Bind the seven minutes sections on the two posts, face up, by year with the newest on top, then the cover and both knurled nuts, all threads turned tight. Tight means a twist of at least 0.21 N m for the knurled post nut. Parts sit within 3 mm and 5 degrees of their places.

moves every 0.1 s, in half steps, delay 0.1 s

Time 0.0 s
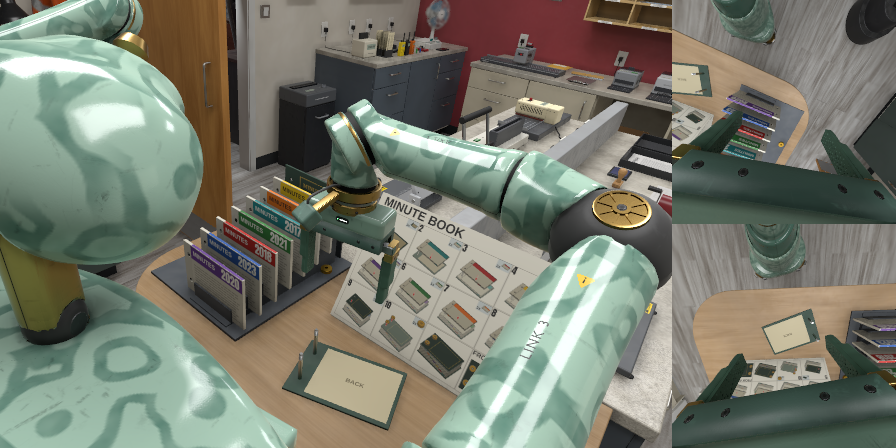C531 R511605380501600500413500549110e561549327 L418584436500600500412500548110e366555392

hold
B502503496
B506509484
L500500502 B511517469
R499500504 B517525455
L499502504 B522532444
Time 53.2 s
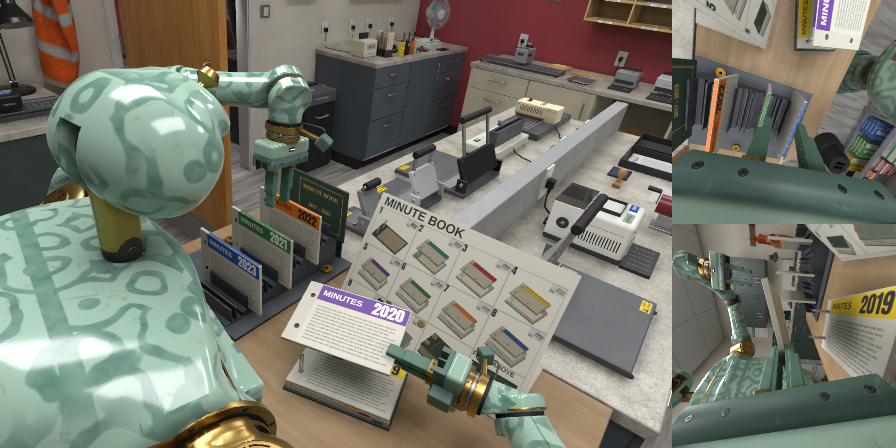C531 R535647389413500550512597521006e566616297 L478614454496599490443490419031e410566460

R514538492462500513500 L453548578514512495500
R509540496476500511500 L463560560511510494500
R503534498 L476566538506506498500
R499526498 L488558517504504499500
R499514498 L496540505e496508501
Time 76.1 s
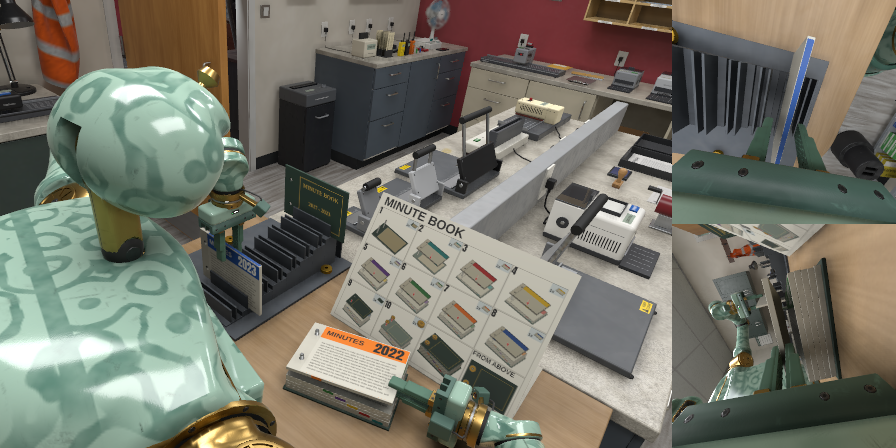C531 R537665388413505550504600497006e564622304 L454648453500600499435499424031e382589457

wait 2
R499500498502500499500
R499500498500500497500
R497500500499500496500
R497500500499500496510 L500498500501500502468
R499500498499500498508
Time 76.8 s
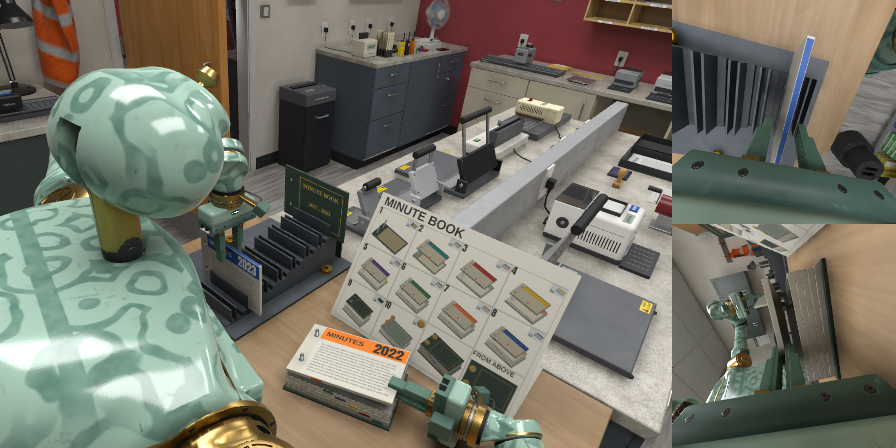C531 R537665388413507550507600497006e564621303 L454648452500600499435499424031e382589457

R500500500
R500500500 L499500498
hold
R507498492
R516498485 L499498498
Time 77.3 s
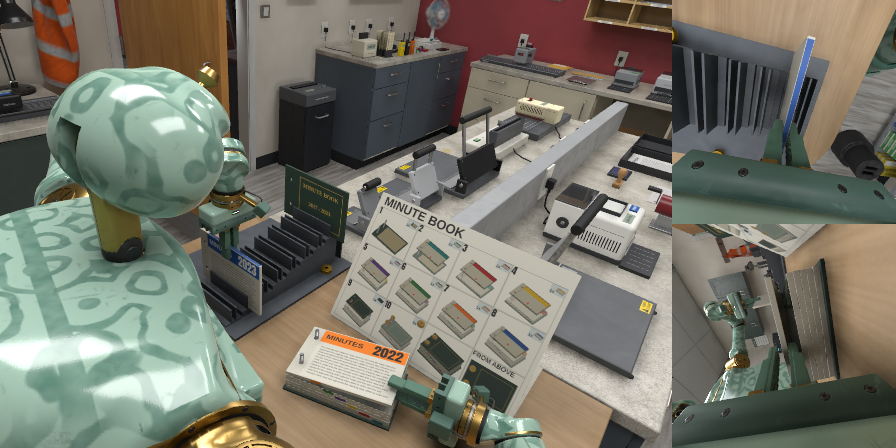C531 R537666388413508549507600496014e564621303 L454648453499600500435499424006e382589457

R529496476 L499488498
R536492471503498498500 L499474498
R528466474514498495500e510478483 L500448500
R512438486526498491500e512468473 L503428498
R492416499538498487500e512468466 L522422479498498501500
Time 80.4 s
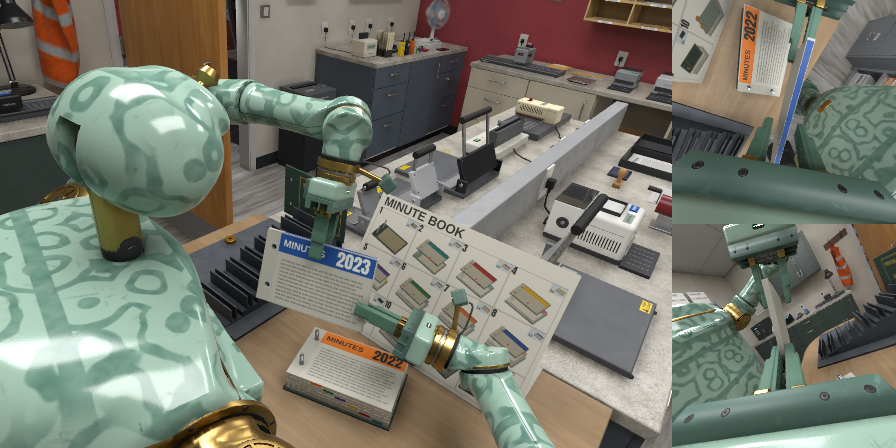C531 R519629396410487541534535587006e564620303 L502613408487594468466466413031e444566456

R514512489498500501500 L502476509
R524522482491500504500 L504458525502500499500
R532528479479502508500 L505448546503502498500
R528530481465502514500e507488482 L501460577506508495500
R522526489455502517500 L496480601509510496500
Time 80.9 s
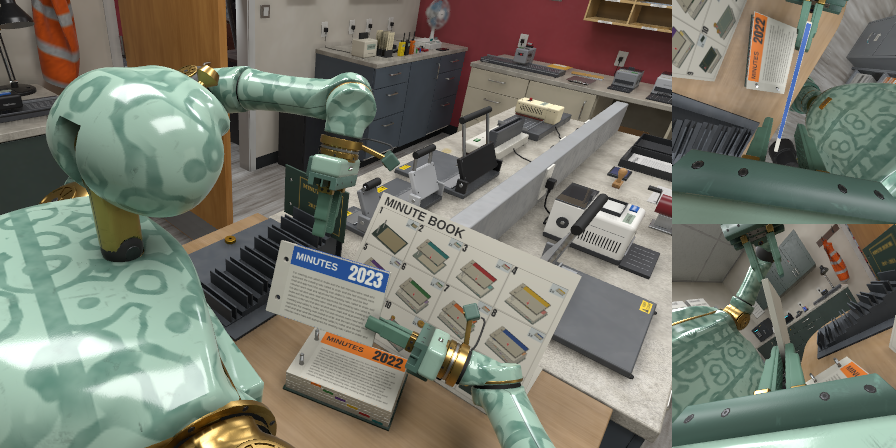C531 R525634393411488543534545583006e564621300 L503604415488594470464467413031e442562455

R520524493449502519500 L492494616511512494500
R520524493449502519500 L491498617511512494500
R520526490449502519500 L491500617512512493500
R520524490449502519500 L491502617512512493500
R520524490446500518500 L492504619512514493500
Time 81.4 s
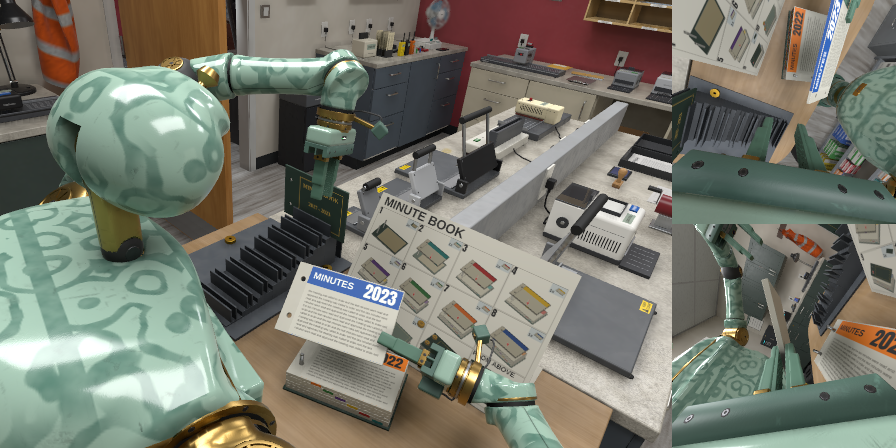C531 R531641390413496549525582551006e566617297 L501603445490597479454477414031e435559455

R518526491449500519500 L491504617514514495500
R518526491449502519500 L492502619515512494500
R518526491450502517500 L493500618514512492500
R517530492458502514500e502488513 L493500618512512493500
R511538494468502511500e499498516 L492504619512512493500
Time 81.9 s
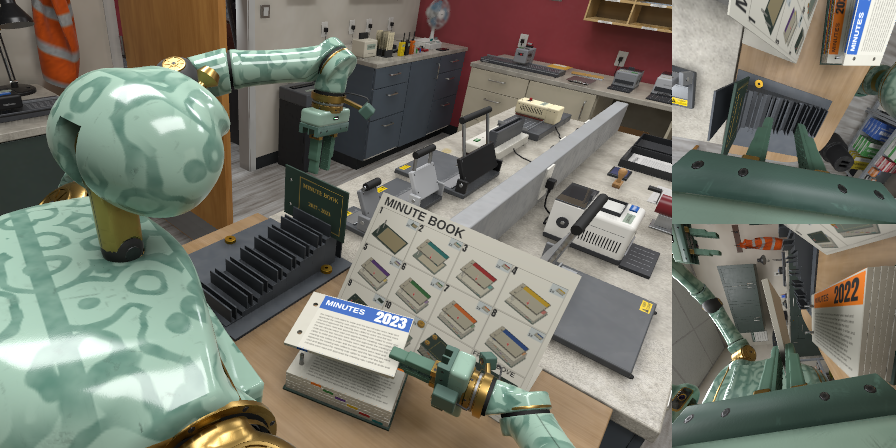C531 R536649388413506550511599507006e567613297 L499603476495599490443489419031e434559456

R505536496483500508500 L492514616512512493500
R500530497 L492528609514512495500
R500520500 L495548579510508497500
R500510500 L498562547508504497500
L498556521
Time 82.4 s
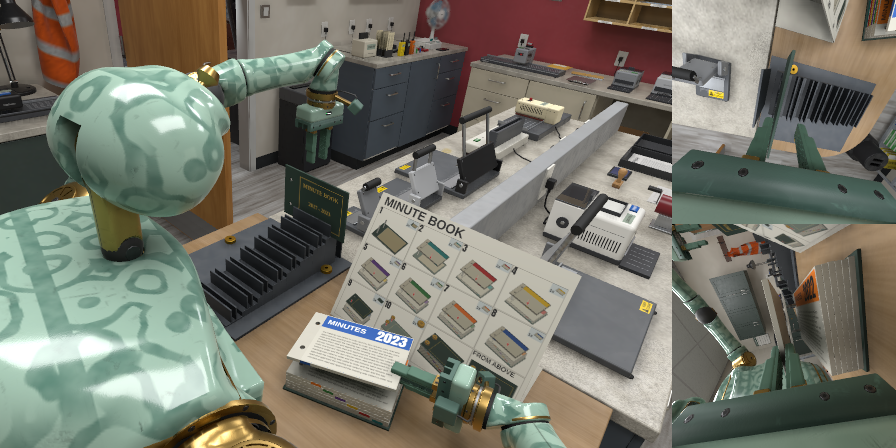C531 R537657388413508549507600496006e566614301 L497611501499600498436498423031e442564456

L498538507
L500518500
hold
L499500498500502500500
L497498500
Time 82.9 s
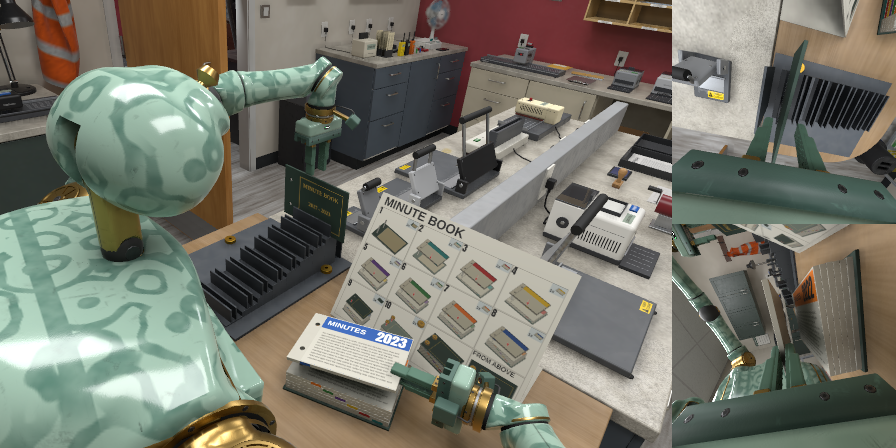C531 R537657388413508549507600496006e566615301 L497618503500600500436500424031e441569458

L497498500500500500500
hold
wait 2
R497500500 L500500500
R497502500 L500502500
R498504501 L499506498
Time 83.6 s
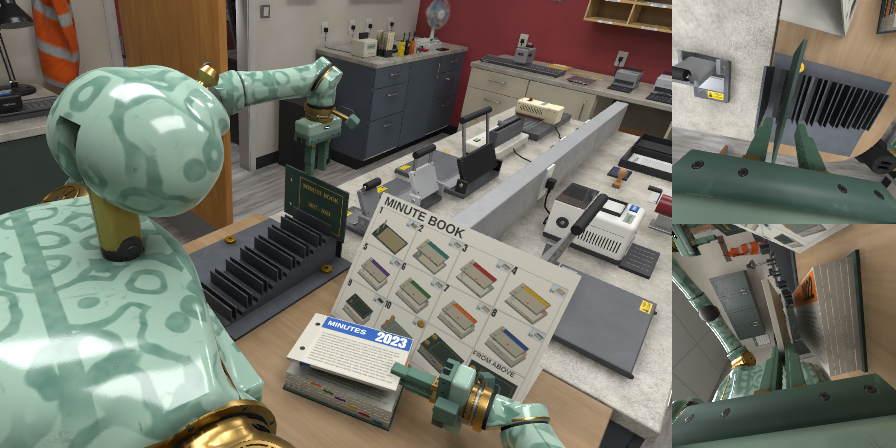C531 R537657388413508549507600496006e566615301 L497618503500600500435499424031e441569458

R498506501 L499508498
R498508501500502500500 L499508498
R500510500 L500508497
R500510500 L500510497
R499510498 L499510498
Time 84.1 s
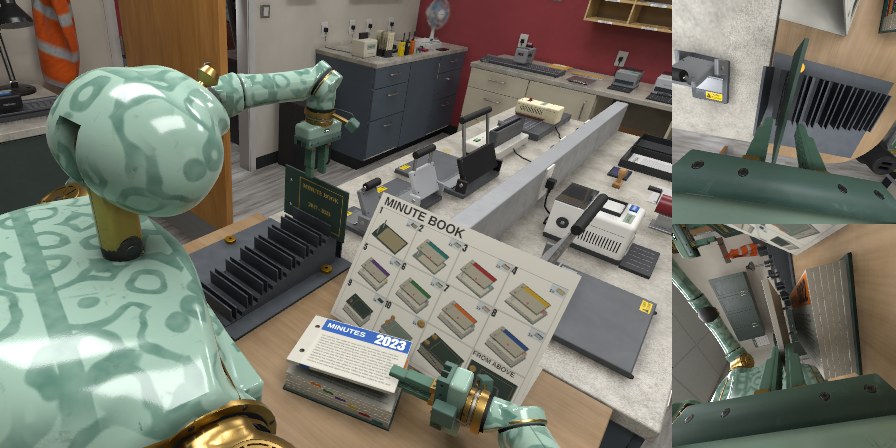C531 R537659388414509550508600496006e566616301 L497620503500600499435499424031e440570458

R497510500 L499510498
R499510498 L499510498
R500510500 L500510497
R500510500 L499510498
R497508500 L500508500
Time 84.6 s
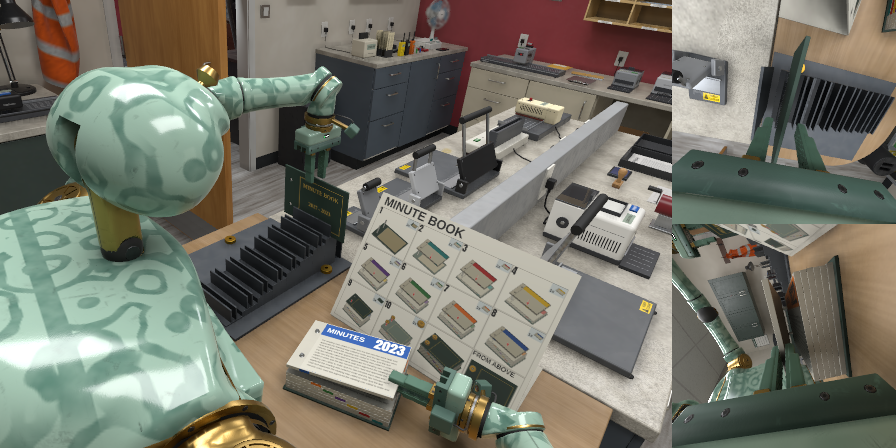C531 R537662388414509550508600496006e565618302 L497623503500600499435499424031e439571459

R499506498500500500500 L499510498
L499510498
L499510498
L499510498
L499508498
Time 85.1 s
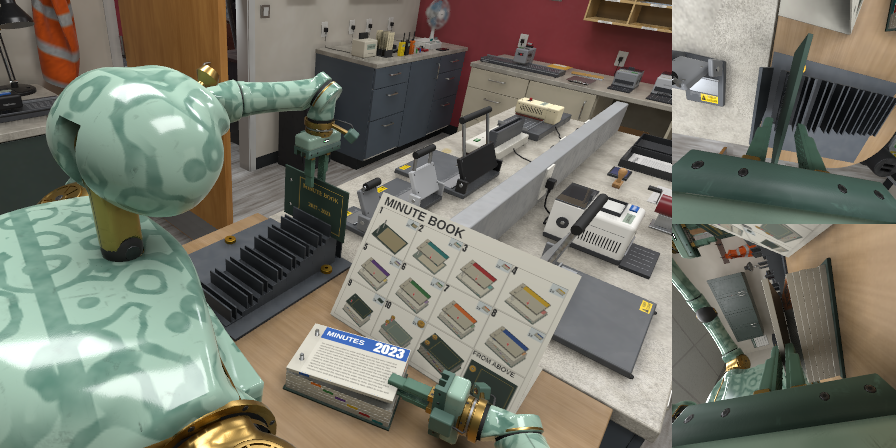C531 R537664388414509550508600496006e565619303 L497626502500600499435499424031e439573460

L499506498
L500506497
hold
hold
hold
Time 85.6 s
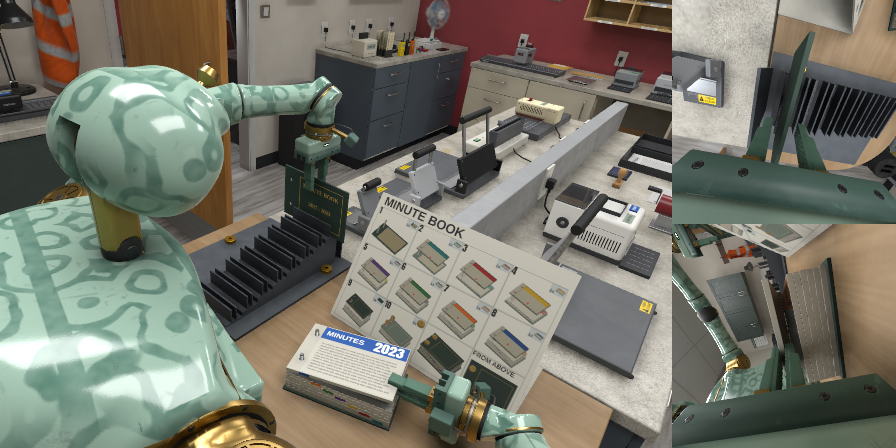C531 R537664388414509550508600496006e565619303 L498628502500600500435499424031e439573460

R497498500501500502510 L500500500500500500468
R497498500501500502508
hold
R500500500
R505500496 L497492500
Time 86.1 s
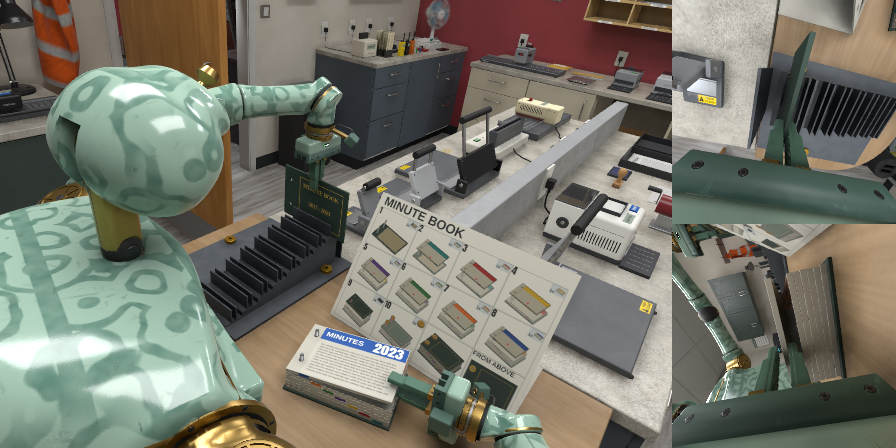C531 R537664388414508550507600496014e565619303 L498628502500600499435499424004e439574460

R512498489 L499482498
R523496480 L499462498
R534496472502500499500 L499440498
R533480470508500497500 L505428486500498500500
R519450478520498493500 L520428463498498501500
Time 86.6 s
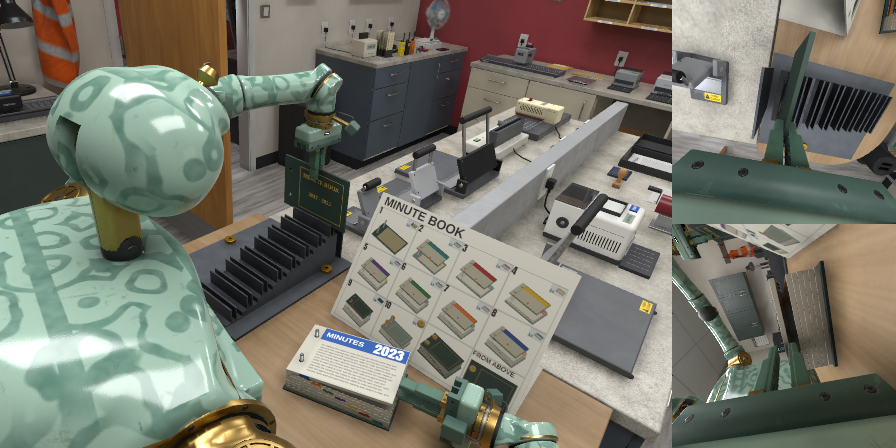C531 R543663384414508550508600497014e565619301 L498619502500600499435499424004e440570459

R501426492532498489500e513466470 L518448434495496504500
R487414502542498486500 L500476407492492506500
R474420512545498483500 L485496394489488506500
R464436519548498484500 L479502386488488507500
R461456522548498484526 L482502386488488507500
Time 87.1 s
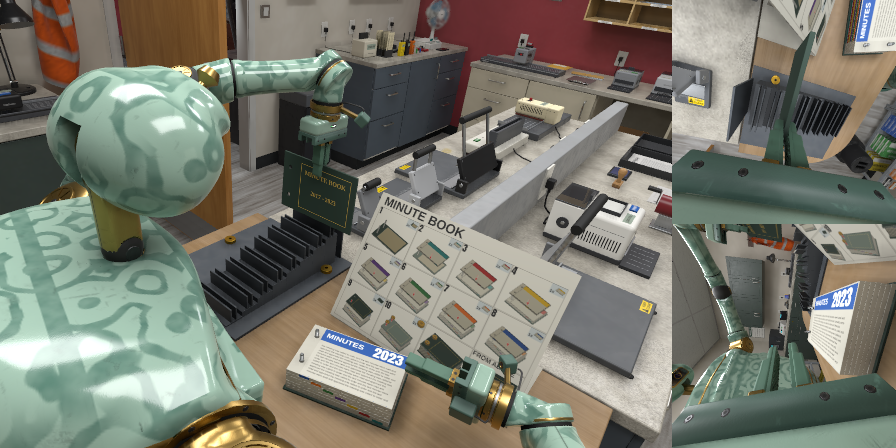C531 R541644384413502550519594530014e568612294 L499611481496600494441493420004e435563457

R460466523548498484500 L485500386488488507500
R458468524548498484500 L483500385488486507500
R455470524549498485500 L481502384488486507500
R456468525549498485500 L482502386485488506500
R458470524548498484500e495512524 L483502385485488506500
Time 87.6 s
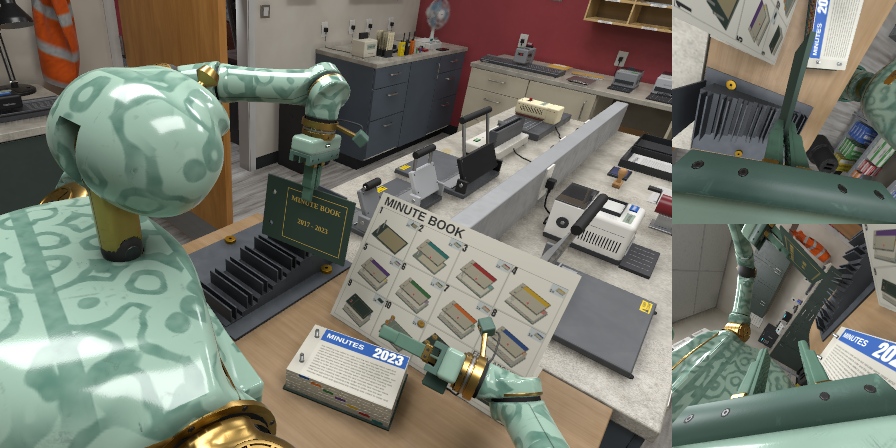C531 R530636390412492547529568567040e566616296 L495611452491598484451482415004e427563459

R461472522544498485500 L482500386488488507500e498502501
R466474518538498487500 L481500384488488507500
R474480512530500490500 L491500384488488507500
R482488509521500494500 L505500386488488507500
R491494504510500497500 L525500404489490506500
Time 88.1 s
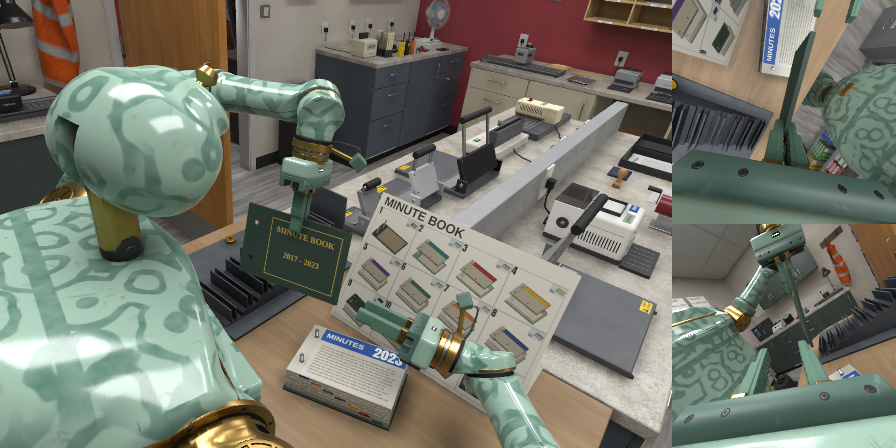C531 R521629395410487542534537586040e565619301 L492612422488595473462470412004e428564459

R498496501 L544500429
L549500453496498501500
L540500473497498500500
L523500488
L509498496
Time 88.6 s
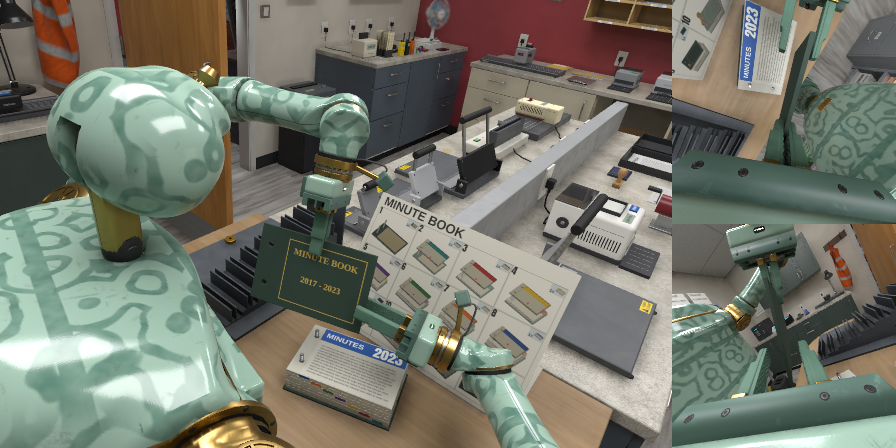C531 R520629396410486541535535587040e565619302 L501612408486594469466466412004e442565456

R497500500500500500460
hold
hold
hold
hold
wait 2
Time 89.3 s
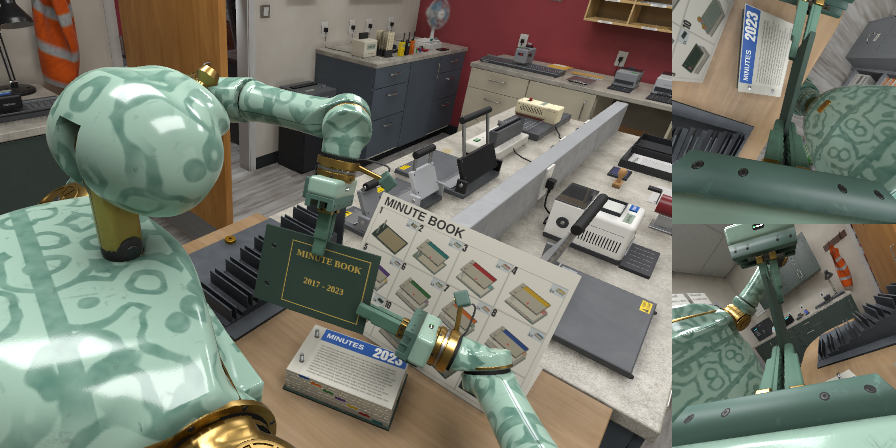C531 R520629396410486541534535587004e564620302 L502612408487594468466466412004e443565456

hold
L500500500500500500527
hold
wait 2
R502500496 L498494501
R510506490 L500484503
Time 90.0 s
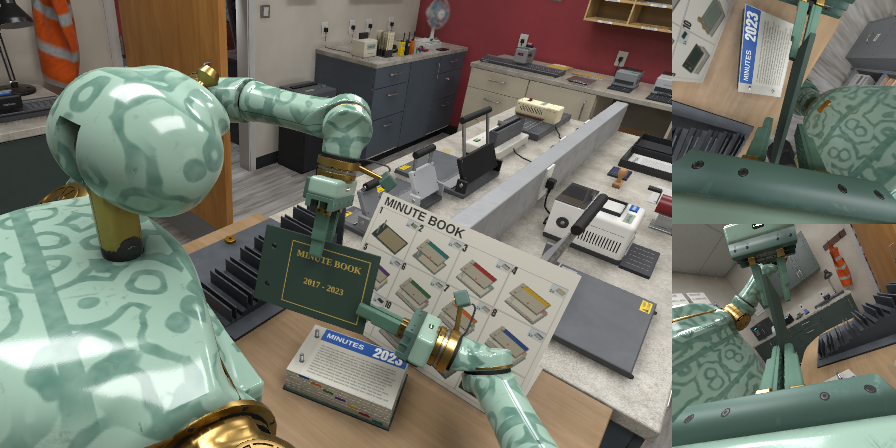C531 R520629396410487541535535587004e565619302 L502612408487594468466466412031e443565456

R519516486495500504500 L501468512
R530528480486500505500 L503452520
R533532480473500510500 L493460540503492500500
R526528485459502516500 L474488565508480504500
R520524493450502517500 L458516584513464508514
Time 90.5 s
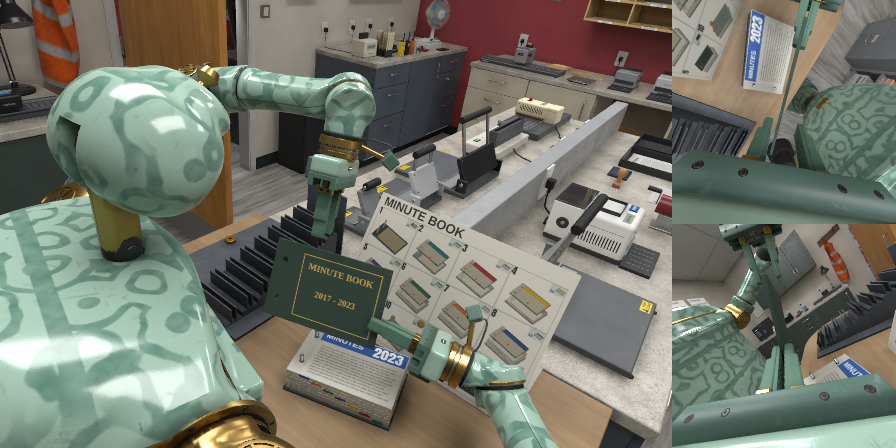C531 R526634392410488542533545583004e565620300 L502604413487594469468466412031e441561455

R518524494448502517500 L449532591517446512500
R518524494449502519500e508478497 L447540590518436514500
R518524491449502519500 L448542587518434514500
R521526492447502520500 L447542590517432512500
R521526492449502519500 L447542590517432512500e434520509
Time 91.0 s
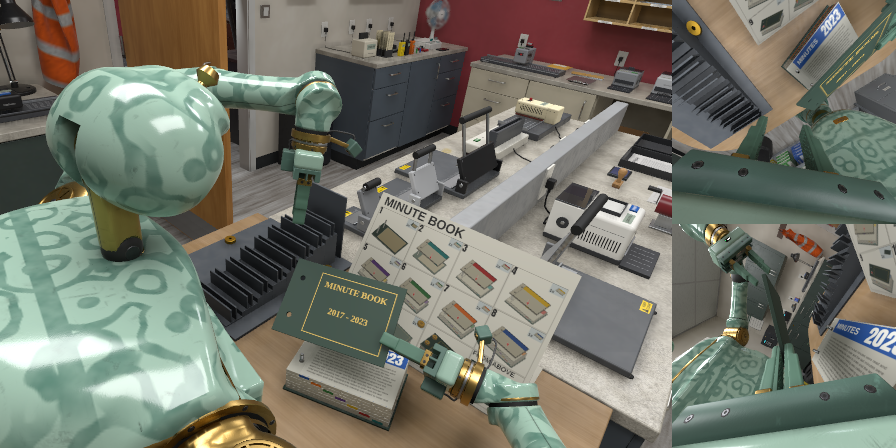C531 R532641390413496548525582551004e566615297 L490612436491597476516478404045e423565460

R518524491449500519500 L447542590516432511500e439520506
R518524491449500519500 L447542590514432509500
R517528492455502517500 L447540590516432508500
R514536492464502512500 L449540591516430508500
R508540494476500508500 L449542591515430506500
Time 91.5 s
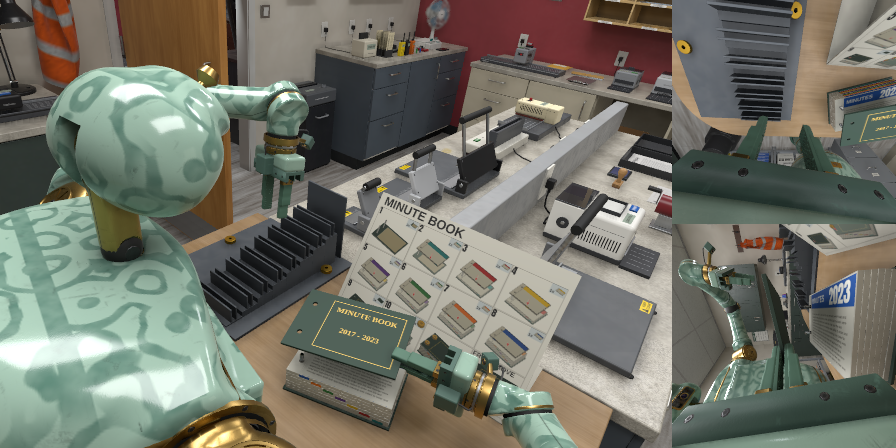C531 R537649388413505550511599508004e567612298 L476623460494599484571493429045e407572462

R503536498488500504500 L447542590514430505500
R500524500 L446542591512430503500
R499514498 L446542591514430502500
L447542590513430500500
L449542589513430500500
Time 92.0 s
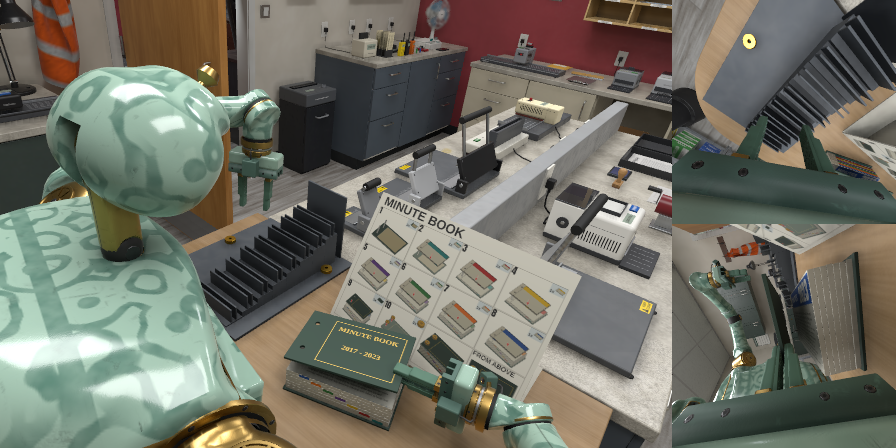C531 R538657387413509549507600496004e566614301 L462634483498600493599501485045e396580461

L448548587510430500500
L446558578507430500500
L447570565507430500500
L450580550504430499500
L459584536503438500500
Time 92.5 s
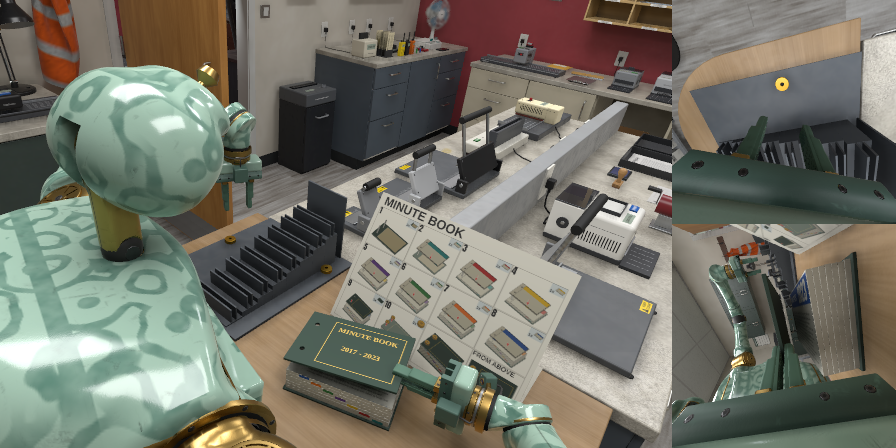C531 R538657387413509549508600496004e566614301 L448648504500600499588501547045e391587460

L474582522503450500500e505514504
L490564510502470499500
L495542504502486499500
L497524500
hold
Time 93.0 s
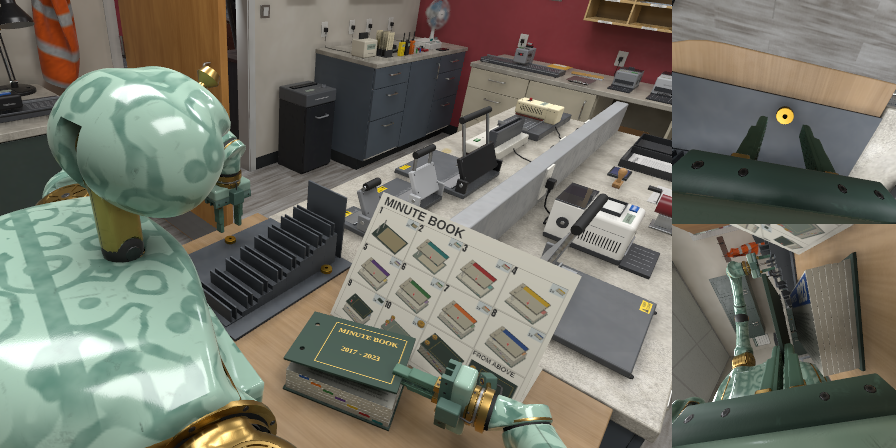C531 R538657387413509549508600496004e566614300 L442667509500600499565501576045e392591461

hold
hold
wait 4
R500500500 L500500500
R500502500501500502500 L500504500
R499506498 L502506499
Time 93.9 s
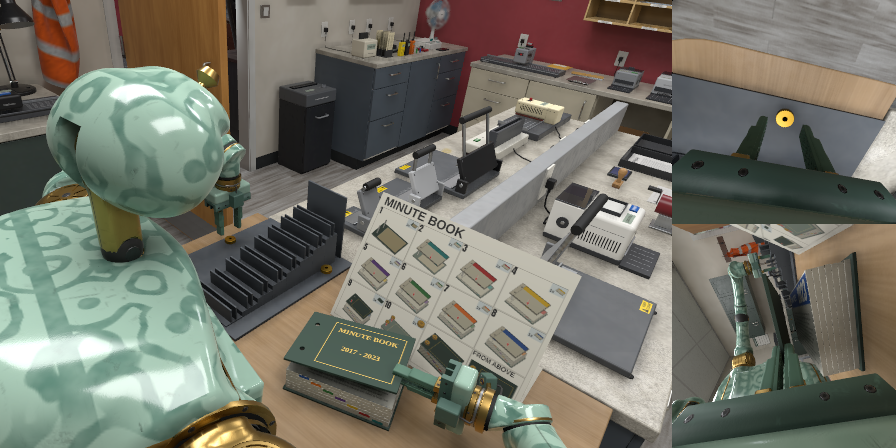C531 R538657387413509549508600496004e566615301 L442668510500600500565500576045e392592461

R499508498 L502506499
R499510498 L500506500
R498510501502500499500 L500508500
R498510501500500497500 L500510500
R500510500 L500510500
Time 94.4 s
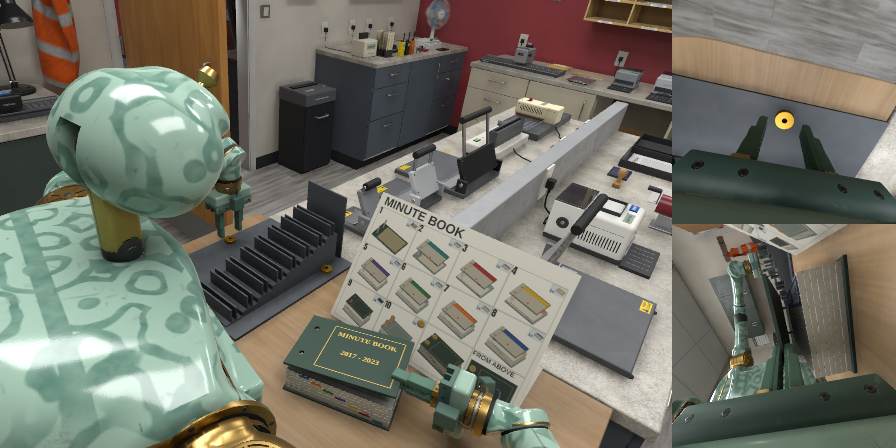C531 R538660387413509549508600497004e566616301 L443670510500600500565500576045e393592461

R499510498 L499510498
R499508498500500500500 L499510498
R499504498 L500510500
L500510500
R499500498500500500500 L500510500
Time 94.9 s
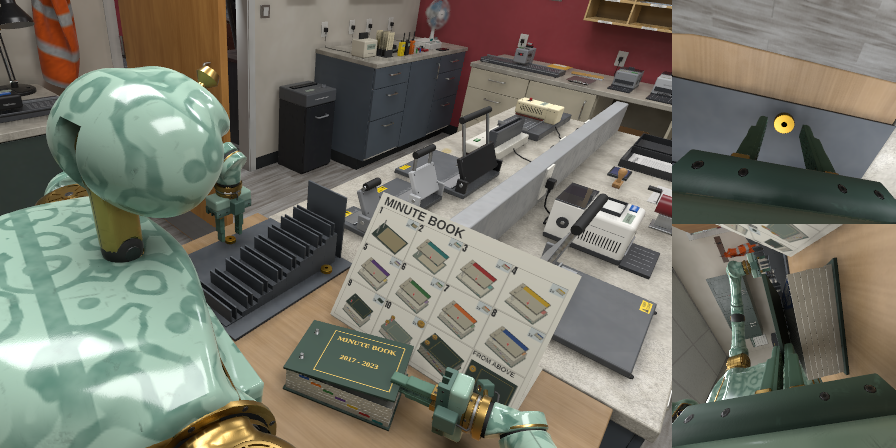C531 R538662387413510549509600496004e565617302 L443673510500600500565500576045e394593462

L500508500
L500508500
L500508500
L499508498
L499506498
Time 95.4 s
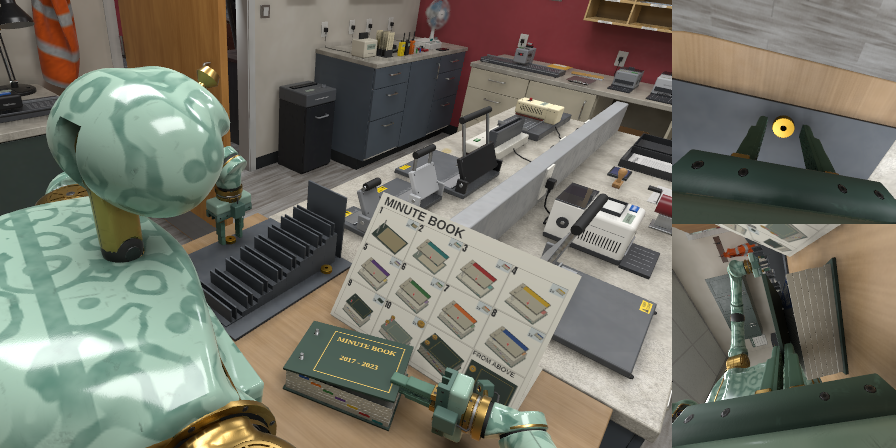C531 R538662387414510549509599496004e565617302 L443676510500600500565500576045e395594462

L500504497
hold
R500498500
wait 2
R499498498500500500510 L498498501500500500460
L498498501500500500460
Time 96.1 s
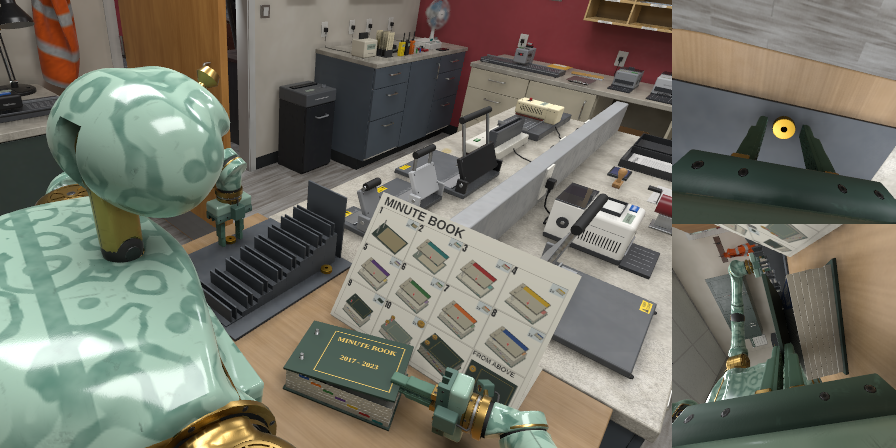C531 R538662387414510549509599496004e565617302 L443677510500600500565500576045e395594462

L500498500500500500460
L500500497500500500490
R503498498 L499494498500500500490
R507498492 L497482500500500500490
R518498484 L497462502
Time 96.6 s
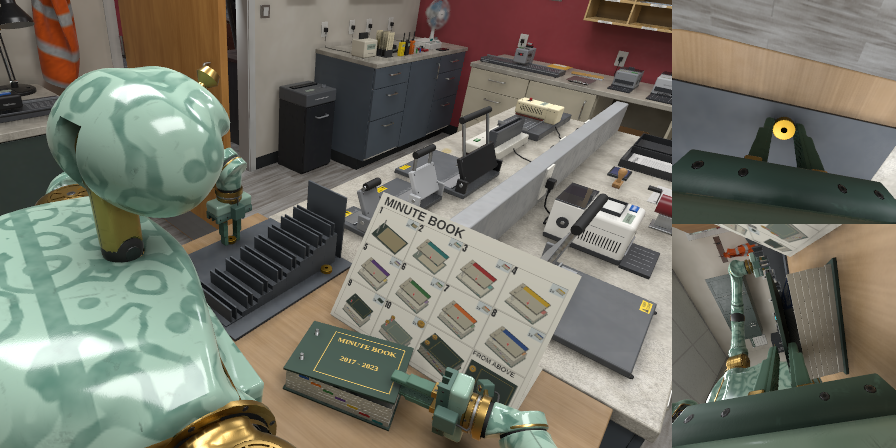C531 R538662387413510549509599496014e566617302 L443676510500600500565500576028e395594462

R529498476e504492492 L495440504
R535490476e505486496 L499418498
R535476486498498497500 L510402490
R530466503498494494500 L526400475500498500500
R520460517497492492500 L543410457
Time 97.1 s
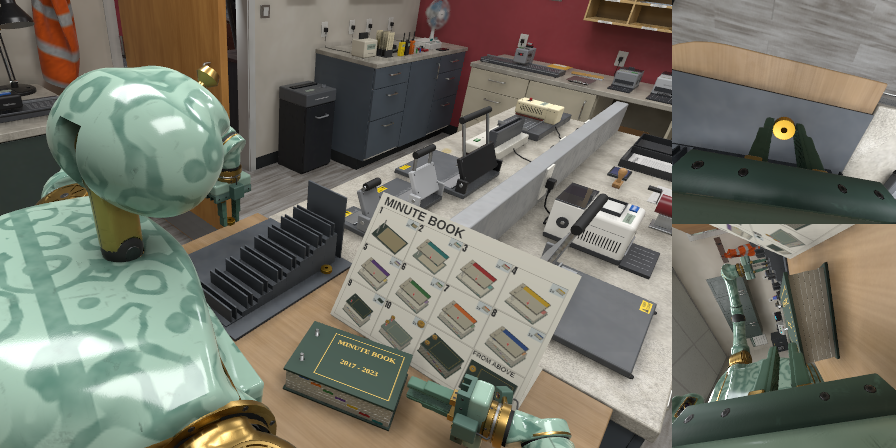C531 R546660383413511549510599495014e567614301 L443659509500600500565499576028e391590461

R511462522495494494500 L554428439498496501500
R505472516496496495500 L559448423
R502484509498498497540 L560470410
R500492503499500498540 L557488402500498500500e513488500
R500498500500500500531 L553500397499496498500
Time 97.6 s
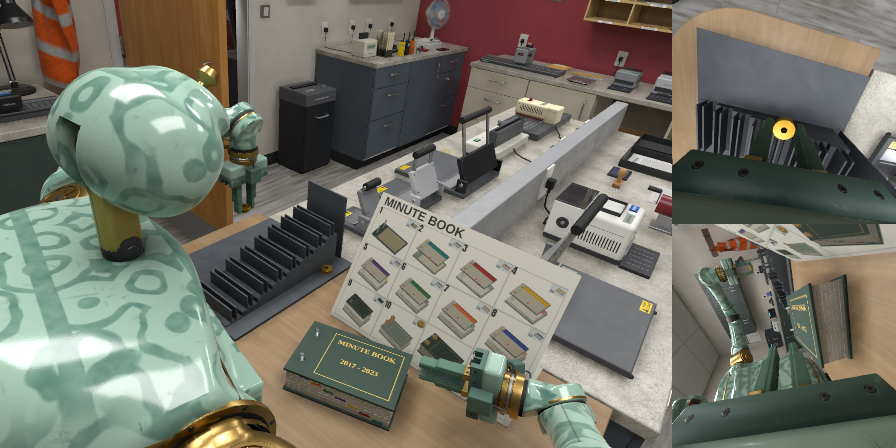C531 R549652387412517544516599493029e567609305 L457643493500600501563500578028e392586461

L552502396497496500500
L552504396
R499500498 L553504395499498498500
L553504395499496498500
L552504396e562486509
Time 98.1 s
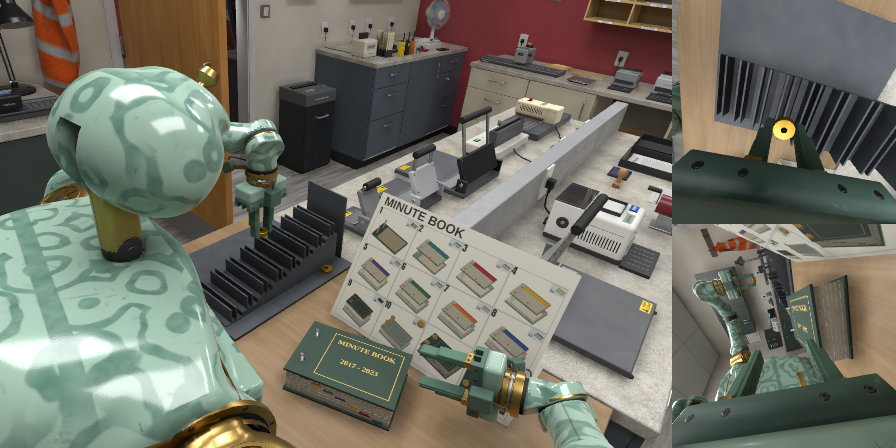C531 R549652387412517544516598492060e567609305 L471643467500600501561499579028e398584462

L553506397497498500500e569484508
L556506398497498500500
L559508398499496498500
L561510401499496498500
L565514403
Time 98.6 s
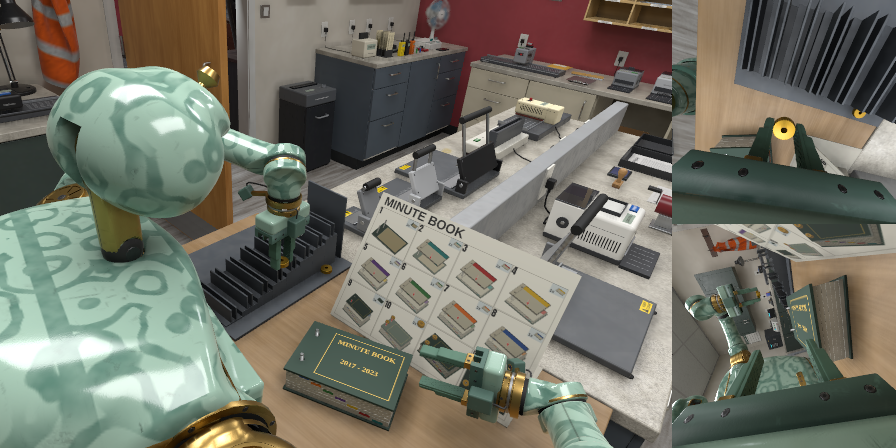C531 R549652387412517544516598492060e567609305 L485645441500600501558500581028e417581464

L569516408497498500500
L571518414499496498500
L567518422e600510470
L555522436499498498500e577508472
L534526459e548514481
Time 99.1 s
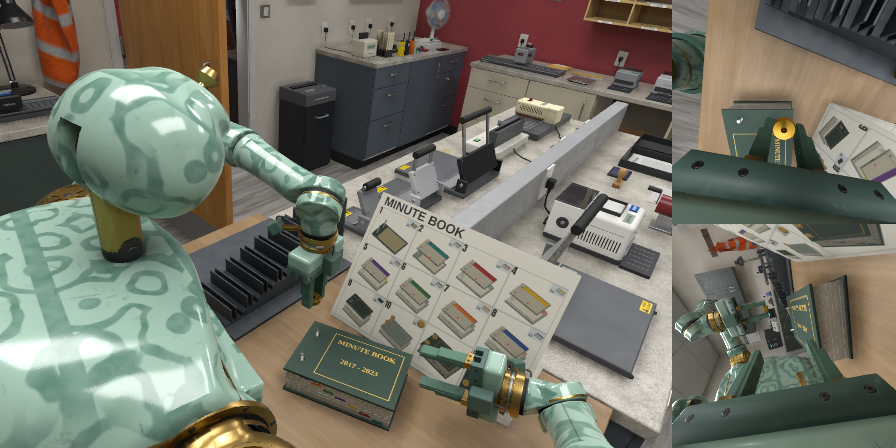C531 R549652387412517544516598493060e567609305 L503649419500600501556499583028e444582460

L516522478499496498500
L503520490
L503508498
L499506498
L499502498
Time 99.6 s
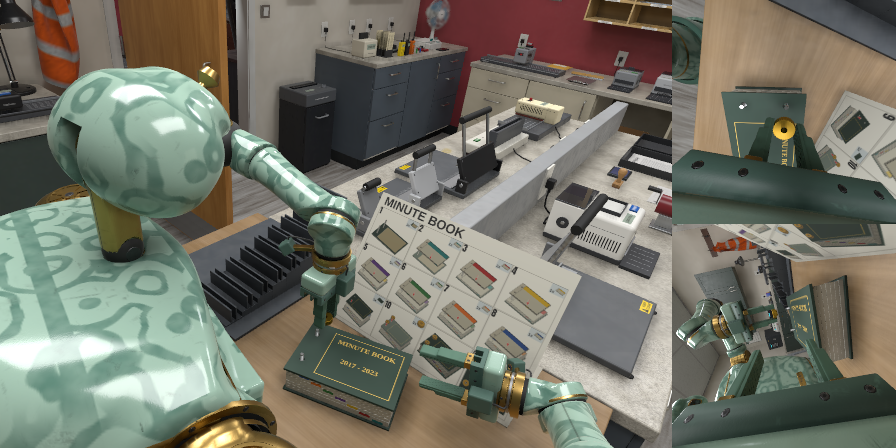C531 R549652387412517544516599492060e567609305 L508654413500600500554500584028e451585457

hold
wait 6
L497500500
L497502500
L496504501
L495506504
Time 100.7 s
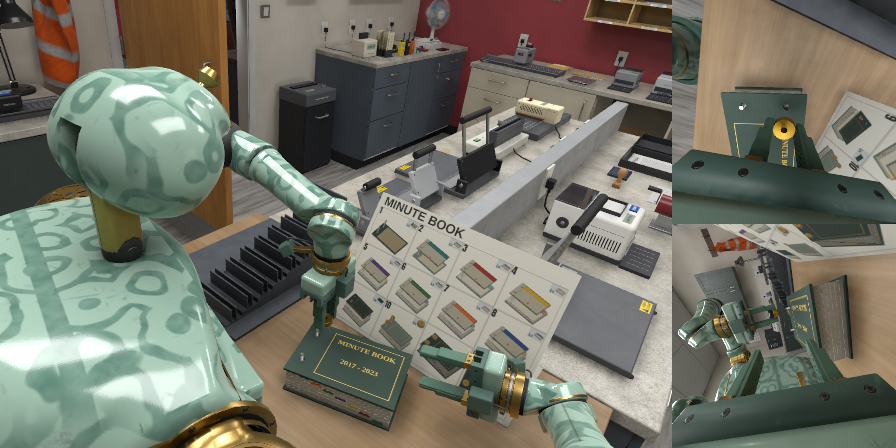C531 R549652387412517544515599493060e567609305 L508655413500600500555500584028e451586457

L495506504
L494508502
L494508502
L494508502
L494506502
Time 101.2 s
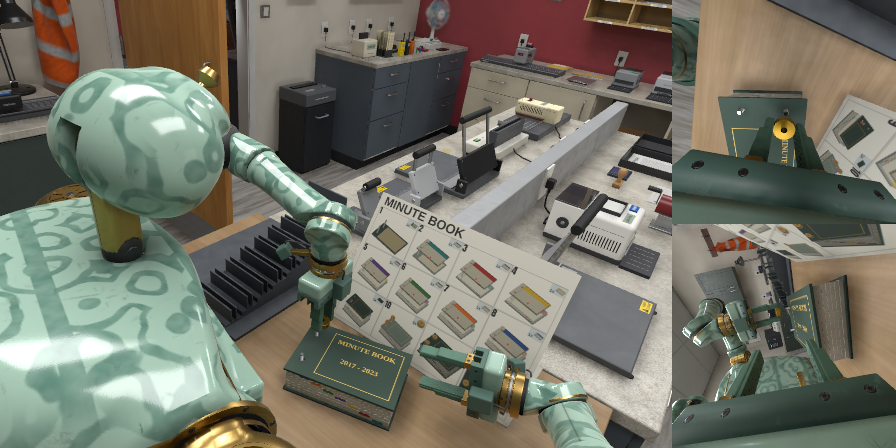C531 R549652387412517544516599493060e567609305 L506657414500600500554500584028e450587458

L492508503
L492508503
L494508502
L495508504
L495508504
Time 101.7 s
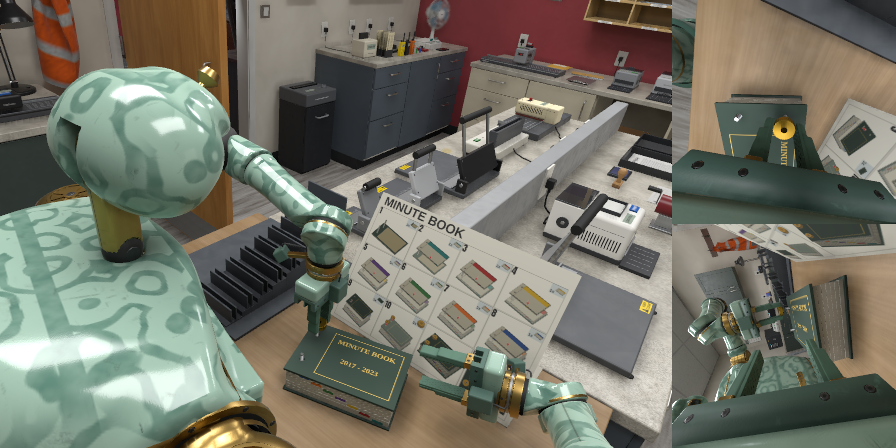C531 R549652387412517544516599492060e567609305 L505659415500600500554500584028e449588459

L496508501
L497508500
L500508500
L500510500
L499508498
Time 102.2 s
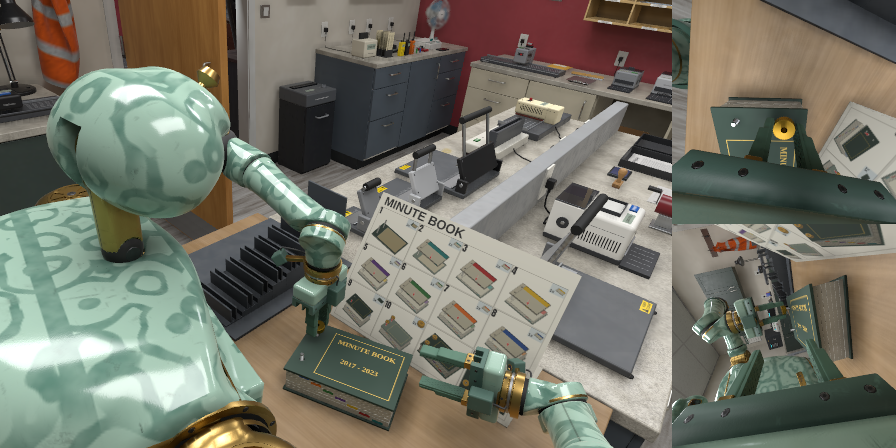C531 R549652387412517544516599493060e567609305 L504662415500600500554500584028e449590459

L499506498
hold
L499502498500500500500
hold
L500498500
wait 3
